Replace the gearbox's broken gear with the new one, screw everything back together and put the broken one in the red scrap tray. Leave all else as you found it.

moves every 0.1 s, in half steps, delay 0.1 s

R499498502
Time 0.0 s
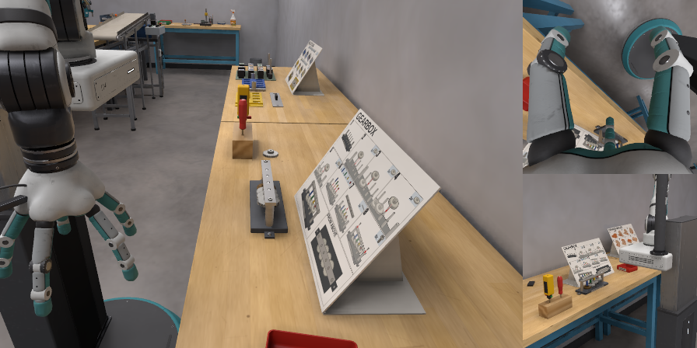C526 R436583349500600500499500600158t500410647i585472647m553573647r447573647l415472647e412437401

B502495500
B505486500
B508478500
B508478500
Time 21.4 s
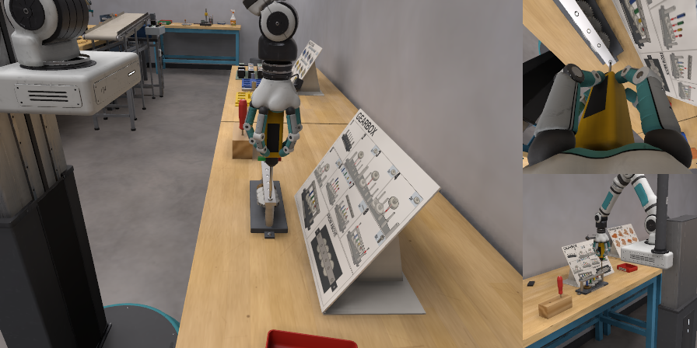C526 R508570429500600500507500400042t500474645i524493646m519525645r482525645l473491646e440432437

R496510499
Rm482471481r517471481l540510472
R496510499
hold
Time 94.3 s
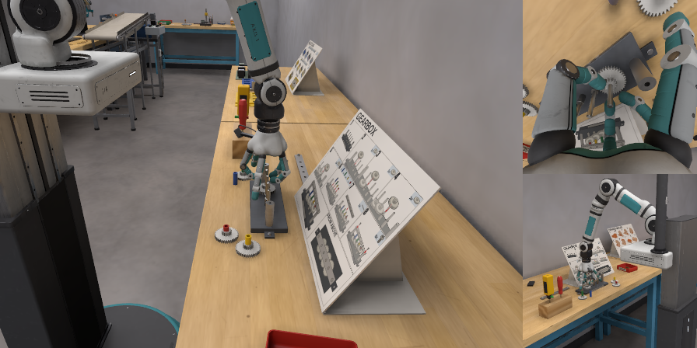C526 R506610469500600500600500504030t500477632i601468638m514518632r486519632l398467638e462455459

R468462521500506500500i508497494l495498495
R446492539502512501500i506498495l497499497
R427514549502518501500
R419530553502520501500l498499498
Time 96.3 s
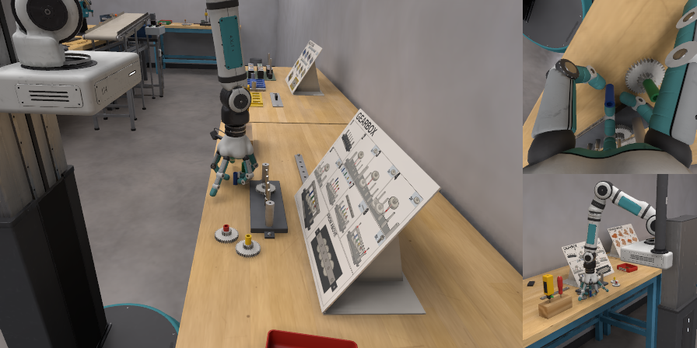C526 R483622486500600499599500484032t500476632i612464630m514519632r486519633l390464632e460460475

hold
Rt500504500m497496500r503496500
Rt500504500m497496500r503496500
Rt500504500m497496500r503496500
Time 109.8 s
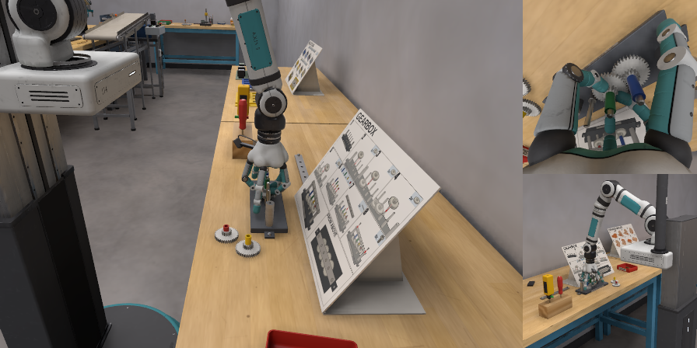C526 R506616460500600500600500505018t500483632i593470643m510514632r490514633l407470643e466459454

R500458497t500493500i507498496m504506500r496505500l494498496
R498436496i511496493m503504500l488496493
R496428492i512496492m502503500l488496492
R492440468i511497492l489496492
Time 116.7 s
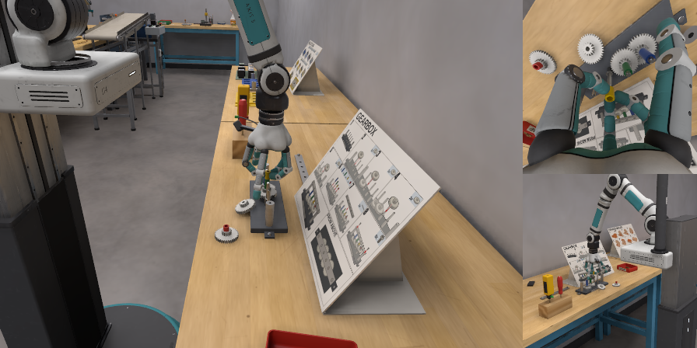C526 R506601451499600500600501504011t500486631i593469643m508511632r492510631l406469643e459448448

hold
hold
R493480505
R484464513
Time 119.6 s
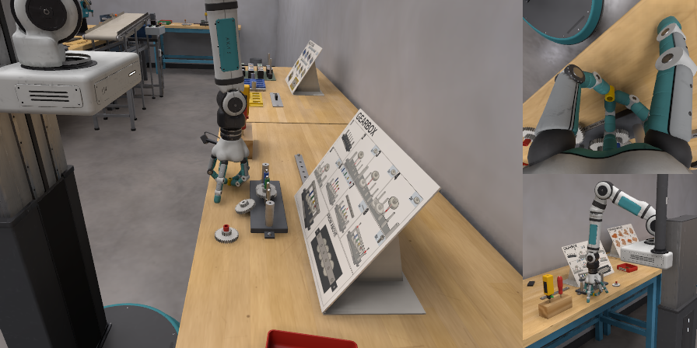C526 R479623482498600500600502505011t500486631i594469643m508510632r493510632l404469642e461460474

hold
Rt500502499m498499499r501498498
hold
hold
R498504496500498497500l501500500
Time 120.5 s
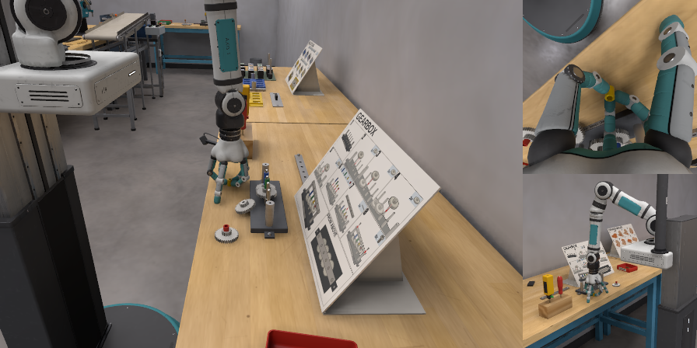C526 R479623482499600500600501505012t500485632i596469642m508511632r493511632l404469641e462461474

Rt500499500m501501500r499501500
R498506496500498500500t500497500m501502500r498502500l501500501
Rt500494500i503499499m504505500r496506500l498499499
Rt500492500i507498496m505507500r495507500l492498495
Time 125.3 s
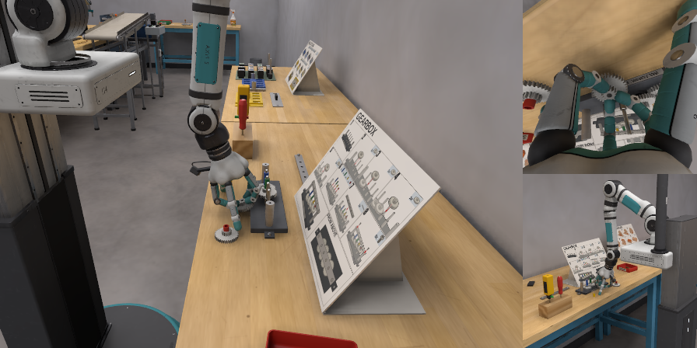C526 R491618449538593502589463526016t500485632i608465634m509513633r490513633l394465635e467459447

R484442498500502503500i494502505l506502504
R493432499501508511500i494502505m499497498l506502504
R504432501502512520500
R509448502502510520500t500503499i499500500l505502503
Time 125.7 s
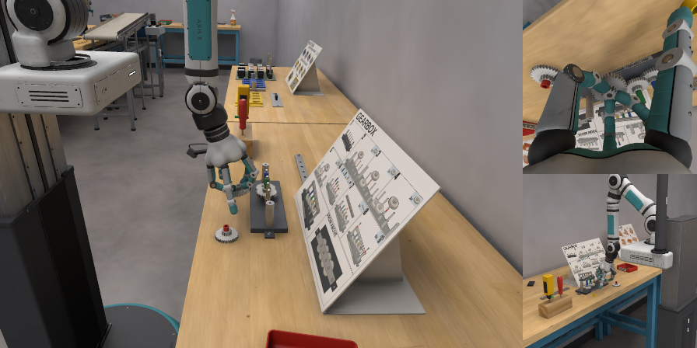C526 R489606449533594501592468523016t500485632i602467639m509513633r490513633l401468640e458448447

R513468500502506514500
R513478500500506510500
R512480502503506510500t500503498m498498498l503501501
R510478503503504510500
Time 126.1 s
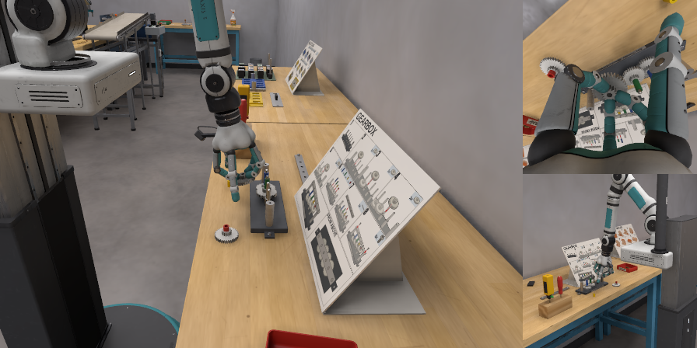C526 R491599449523597500596477517016t500484633i598468641m509512633r490513633l405469642e451440447

R520480501502506514500
R543482501499512520500
R558492501498514524500
R562506503500514523500
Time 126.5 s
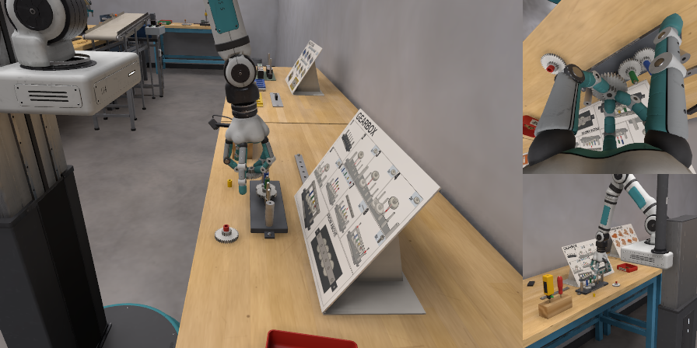C526 R498596450511599500599489511016t500484633i597468642m509513633r490513633l407470643e450439447

R549518503499510517500
R526524500
R507520501
R498510499501502498500
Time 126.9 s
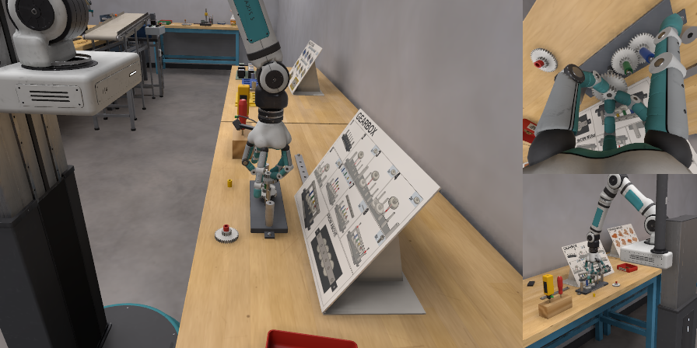C526 R506600451500600499600500505016t500484633i597468642m509513633r490513633l407470643e458447448

hold
R497498498500500500500
R498498499
hold
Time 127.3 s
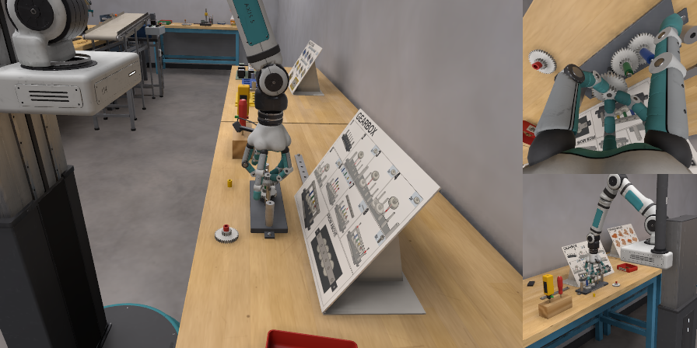C526 R506601451500600499600500504016t500484633i597468642m509513633r490513633l407470643e458448448

R500500497
R500504497
R500508497
R500508497
R500506497
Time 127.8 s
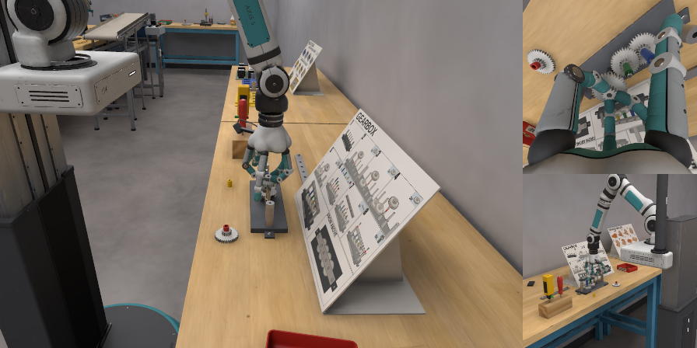C526 R507602451500600499600500504016t500484633i597468642m509513633r490513633l407470643e459449448

hold
hold
R498498499
hold
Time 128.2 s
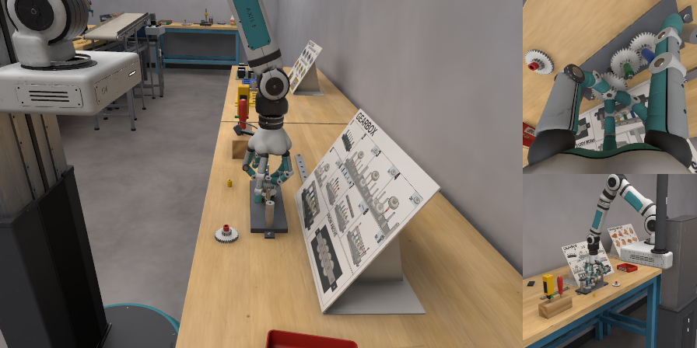C526 R507603451500600499600500504016t500485633i597468642m509513633r490513633l407470643e460450448

R498506499
R498520499
R498534499
R498538499
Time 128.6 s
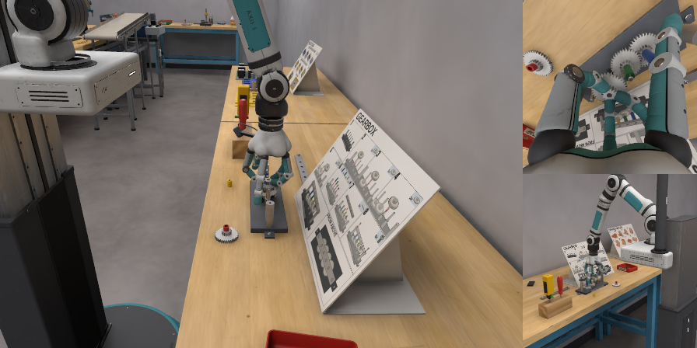C526 R507605451500600499600500504016t500485633i597468642m509513633r490513633l407470643e461451448

R498534499
R498526499
R498516499
hold
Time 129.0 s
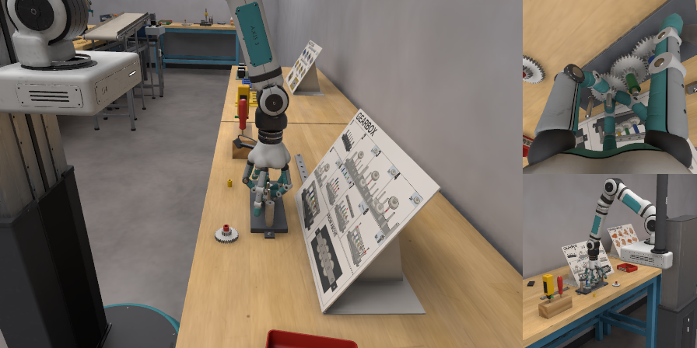C526 R507613451500600499600500504016t500484633i597468642m509512632r490513633l407470643e465457448

hold
Ri504499497m499499500
Rt500501500i502499499m500499500r501499500
Rt500499500i501500500m500500499r500501500
Rm500501500
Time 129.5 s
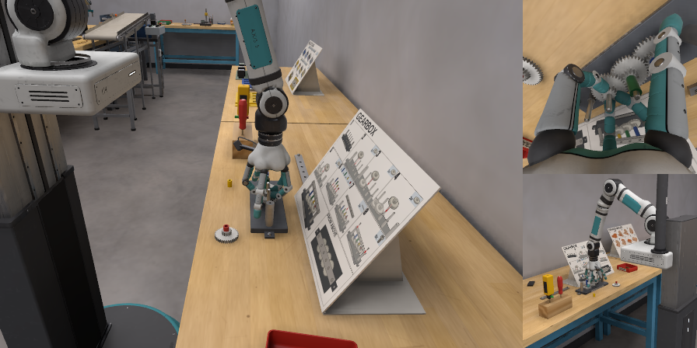C526 R507613451500600499600500504016t500484633i597468642m509513633r490513633l407470643e466457448

Rt500499500m501501500r499501500
R497496498t500499500m501501500r499501500
R497480498t500497500i503499498m502503500r498503500l497499499
R498462499t500493500i507498495m504505500r496505500l493497496
R498444499i509497493m504505500l487496492
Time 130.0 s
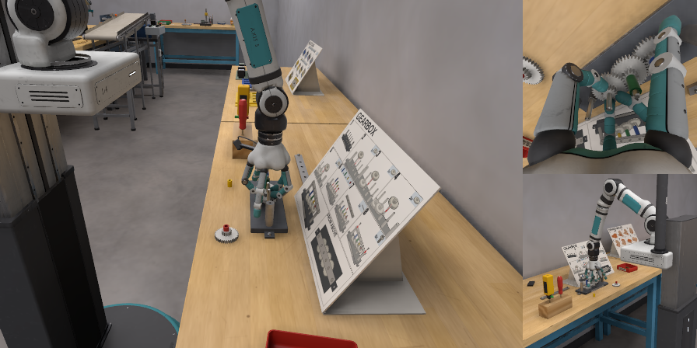C526 R507612451500600499600500504020t500482633i596469642m510514632r489515633l406470643e465456448

R495438503i512496491r498503500l487496491
R475454521l489497492
R458478543l493497494
R444500560i504499497l495498496
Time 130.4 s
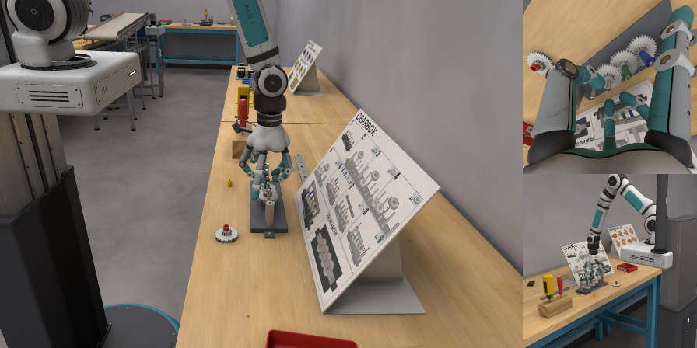C526 R505601453501600499600499504032t500476633i605466636m514519632r486519633l392465634e458447449

R439512569i504499497
R433520572502500501500i504499496
R434522570i504498496
R435526568
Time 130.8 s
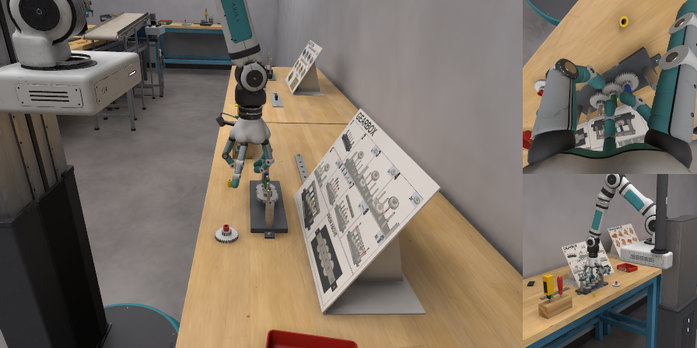C526 R492603468500600499600500504032t500476633i609465633m514519632r486519633l387463629e455446459

R440530562
R457536545i503499497
R474536526
R488522508
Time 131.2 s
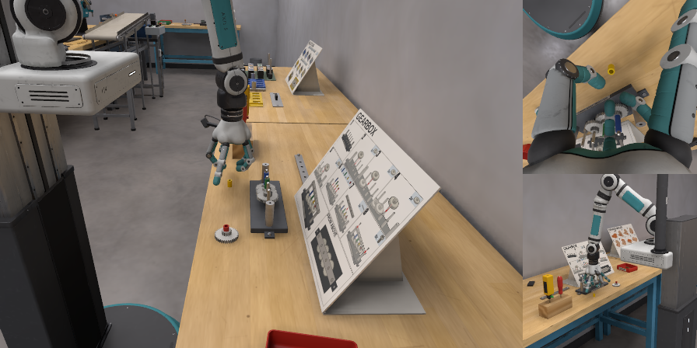C526 R480610481500600499600500504032t500476633i611464631m514519632r486519633l388463630e454449470

hold
Ri503499497
hold
R498502499
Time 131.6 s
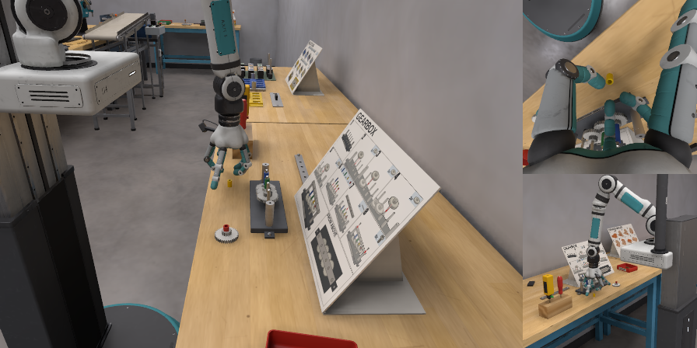C526 R479613482500600500600500504032t500476633i611464631m514519632r486519633l388463630e456452472

R498524499502498501500
R497546500
R497546498
R497532498
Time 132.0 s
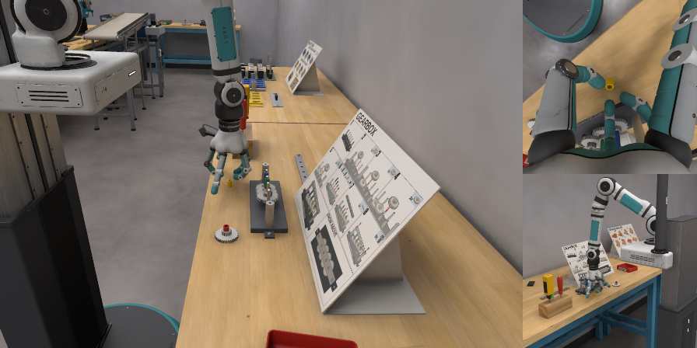C526 R479618482499600500600501505032t500476633i612463630m514519632r486519633l388463630e459456473

R497514498
hold
hold
R498498499t500502500i501500499m499499500r501499500
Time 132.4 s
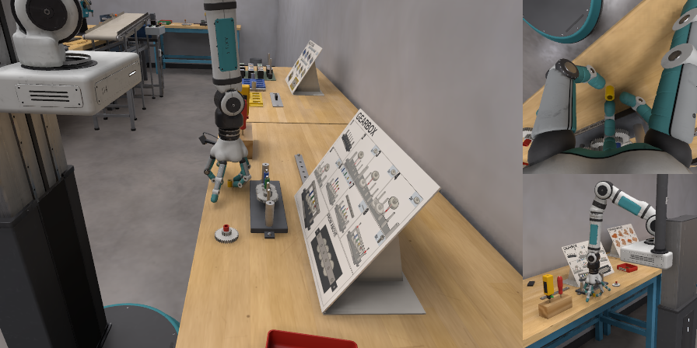C526 R479623482499600500600501505032t500476633i612463630m514519632r486519633l388463630e461460474

Rt500505500m497496500r503496500
Rt500505500
Rt500505500m497496500r503496500
Rt500505500m497496500r503496500
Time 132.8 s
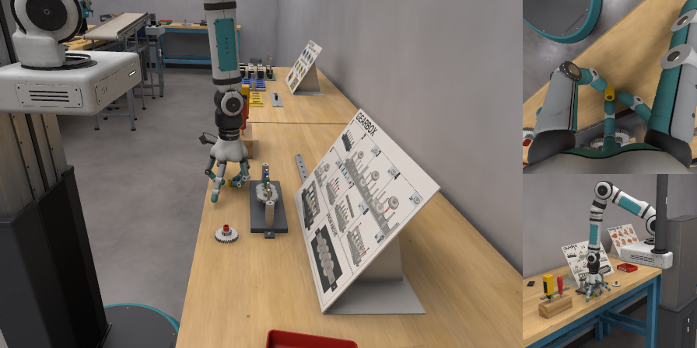C526 R479623482499600500600501505023t500481633i611464631m511515633r488516633l388463630e461460474

Rt500505500m497496500r503496500
Rt500505500m497496500r503496500
Rt500505500m497496500r503496500
Rt500505500m497496500r503496500
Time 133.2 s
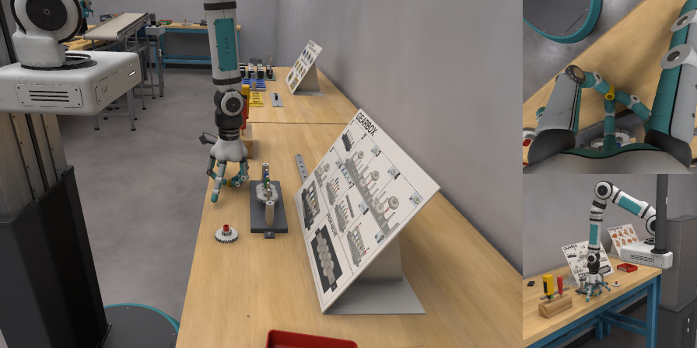C526 R479623482499600500600501505013t500486633i611464631m509512633r491512633l388463630e461460474

Rt500501499m499499499r501499499
Rt500503497i499500500m498498497r502498497l502501501
Rt500503496i496501503r502497496l505502505
R498496499t500505497i495502504m498497497r503496497l506502505
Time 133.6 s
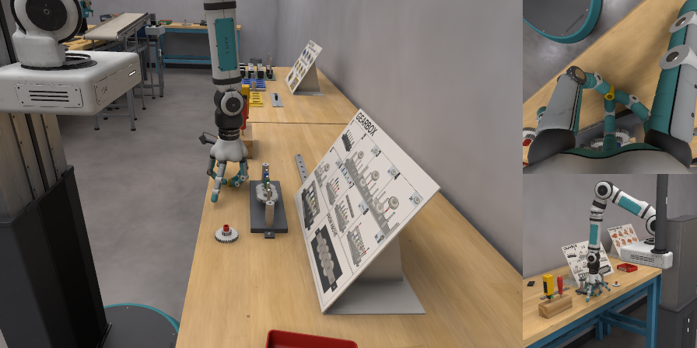C526 R479623482499600500600501505011t500487633i609464633m508511633r492511633l389464631e461460474

R498480499t500504498i496501503m498497498l506502505
R501460496l506502505
R512440482i501500499l502501502
R529426464
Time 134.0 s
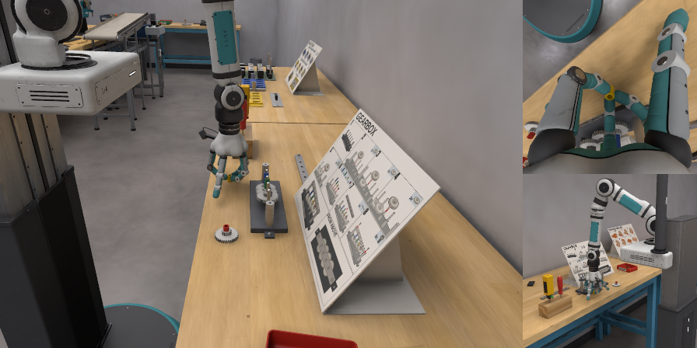C526 R480615481500600500600500505010t500488633i600467640m508511633r492511633l398467639e458454471

R546432442500502500500
R560446428
R568456421t500504497i503499498
R569462420
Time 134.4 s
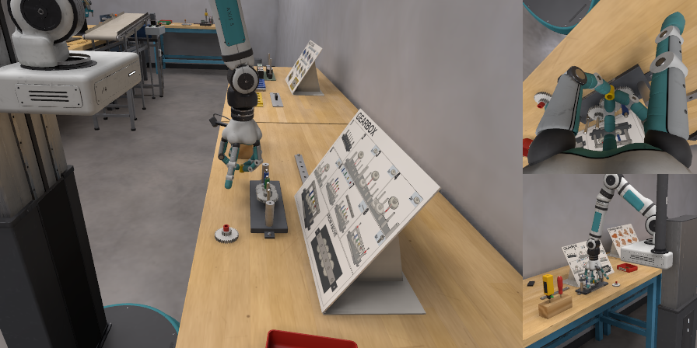C526 R490604469500600501600500505010t500488633i599468641m508511633r492510633l397467638e455447461

R567470423
R560478428
R542498447
R522514469
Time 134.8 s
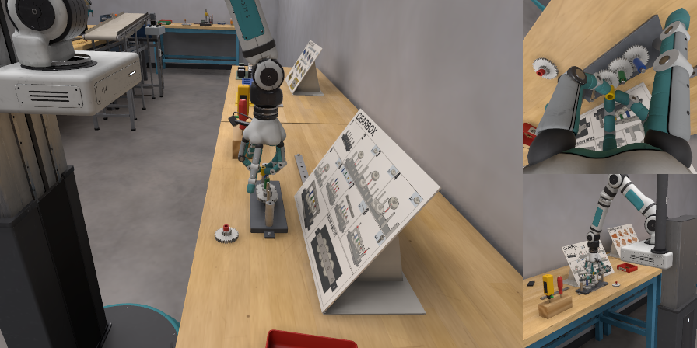C526 R504598454500600501600500505010t500488633i601467639m508511633r492510633l397467638e456446449

R508514486
hold
hold
hold
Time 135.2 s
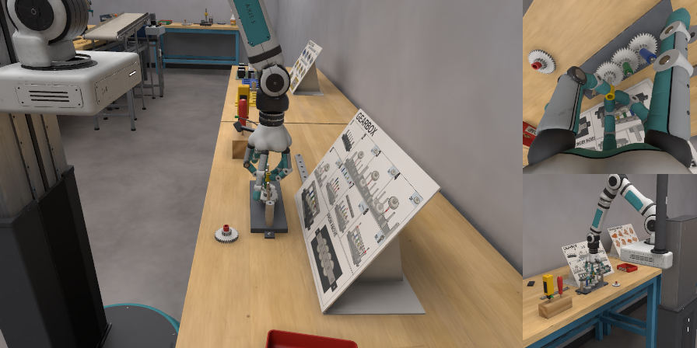C526 R506601451499600500600501504010t500488633i602467639m508511633r492510633l397467638e459448447

hold
R500502497
R500506497
R500508497
R500508497
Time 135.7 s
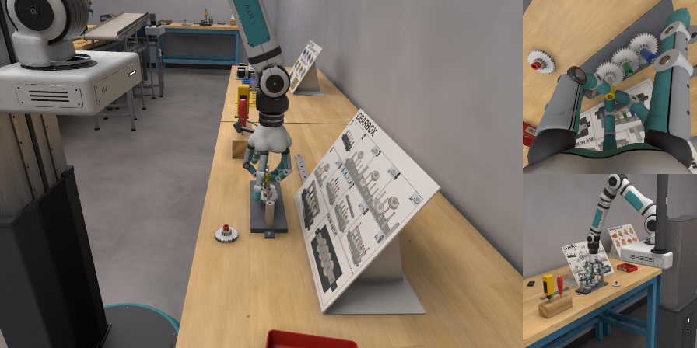C526 R506602451499600500600501505010t500488633i602467639m508511633r492510633l397467638e459449447

R498506499
hold
Rm498496498r503498498l501500500
hold
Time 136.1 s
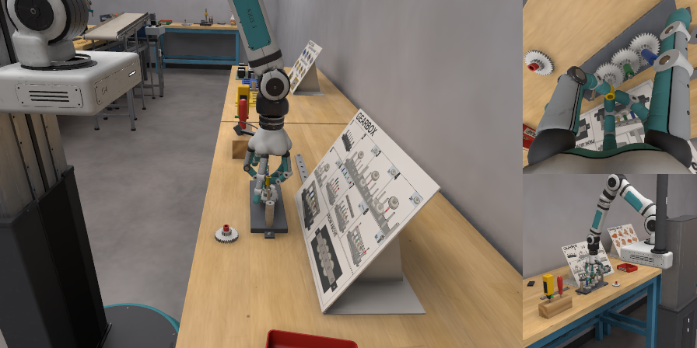C526 R507603451500600500600500504010t500488633i602467639m508511633r492510633l397467638e460450447

R498500499l501500501
R498512499l504501503
R497526498
R497528498l501500501
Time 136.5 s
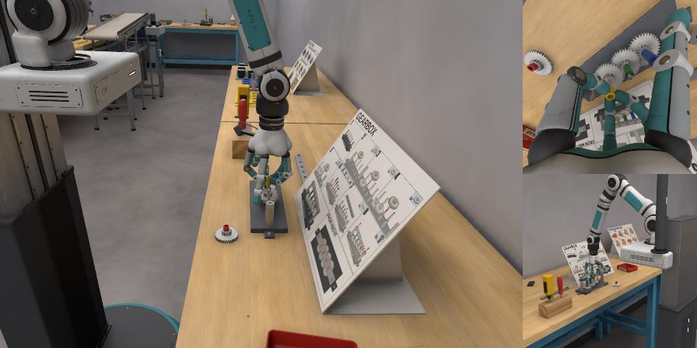C526 R507604451500600500600500504010t500488633i602467639m508511633r492510633l399467639e461451447

R498520499
R498510499501500498500
Rl498499498
hold
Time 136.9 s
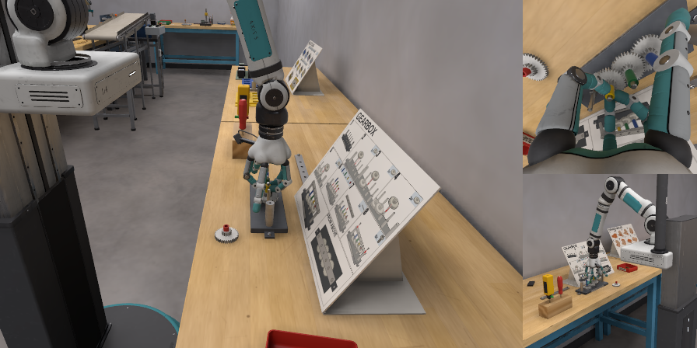C526 R507609451500600501600500504010t500488633i602467639m508510633r492510633l400467640e463454447

hold
Rt500502499m499498499r501499499l499500500
Rt500501500m500499500r500499500l501500501
Rt500499500m500501500r500501500
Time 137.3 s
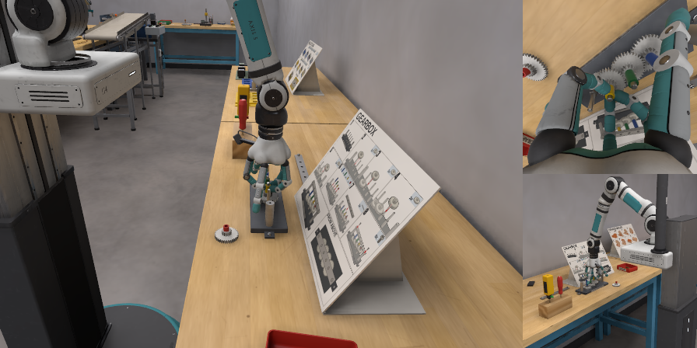C526 R507609451500600501600500504010t500488633i602467639m508510633r492510633l398467638e463454447

R498498499500502500500m501501500r500501500
Rt500499499r500501499
R498496499500500500500t500499500m501501500r499501500
R498478499t500494500m503504500r497505500l499500500
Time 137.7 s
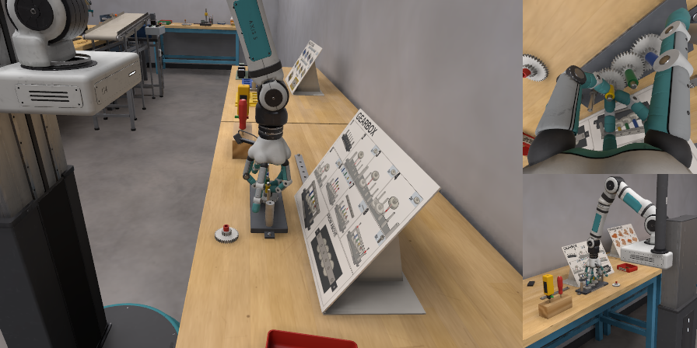C526 R507609451500600501600500504012t500486633i602467639m509512633r492511633l400467640e463454447

R495460496t500491500i506498495m504506500r495507500l494498495
R488456486t500491499i505498496m505507499r495507499l493498495
R477464471r497504500
R460482448t500498500i504499497m502503500
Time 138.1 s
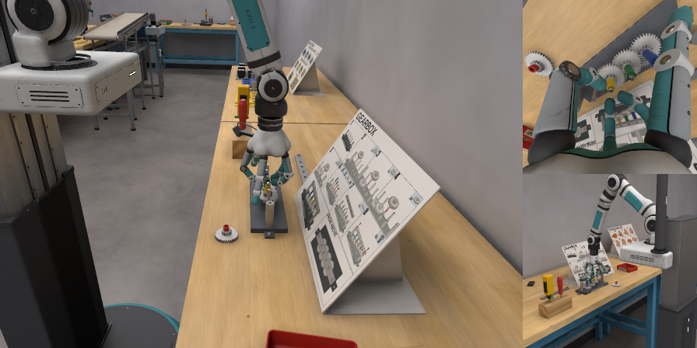C526 R506603450500600501600500504027t500478633i604466637m513516633r488517633l398466638e460449447

R447502429i504499496l491498492
R438516420i504499496
R436524420i506498494l493498494
R437528422i508497493l497499498
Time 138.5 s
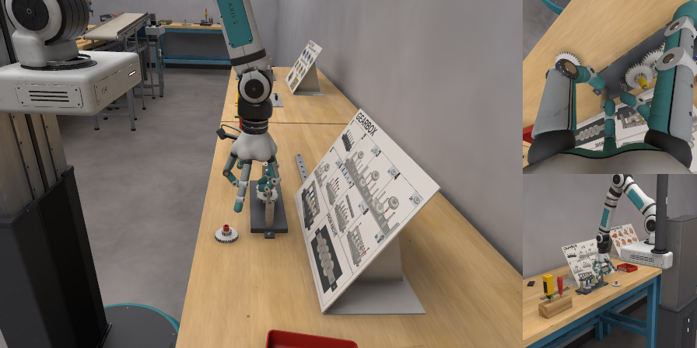C526 R494603434500600501600500504032t500476633i606466635m514519633r486519633l391465633e456446435

R442534425497500500500l496498496
R457538445l498499498
R474538469i503499497
R489524488
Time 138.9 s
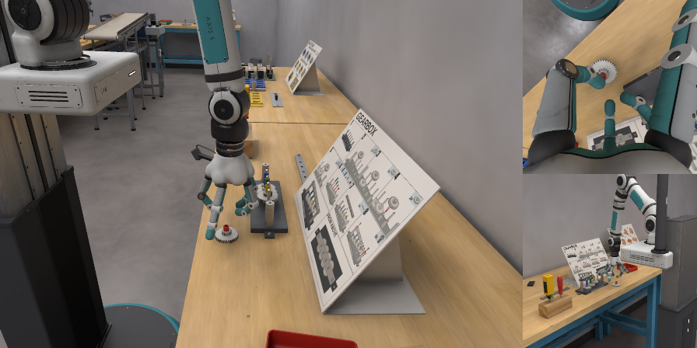C526 R484610422500600500600500504032t500476633i612463630m514519633r486519633l388464630e458449427

hold
hold
hold
R498498499
